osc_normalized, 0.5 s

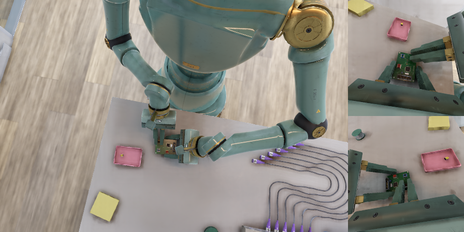R 430 -23 32, 66 19 -72, 27 -96 -1, 9. L 439 17 21, 19 -68 -71, -97 -26 -1, 54. Camera 489 50 943, -17 -6 -98, -32 95 0

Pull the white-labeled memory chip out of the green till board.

[0.005, -0.003, 0.119, 0.000, 0.000, 0.000, 1.00, 0.003, 0.000, 0.037, 0.000, 0.000, 0.000, 0.20]
